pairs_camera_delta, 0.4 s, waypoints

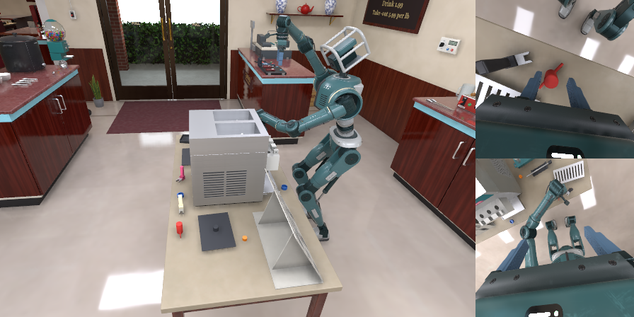R 245 -573 1604, -4 85 52, 5 -52 85, 110. L 180 -124 1928, 18 82 55, 26 50 -83, 50. Base. Camera 944, 3 -85 -52

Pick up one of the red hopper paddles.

R: position x=+0 y=+0 z=+0 | L: position x=-1 y=+19 z=+12 rotation rx=+0.0 ry=+0.2 rz=+0.2
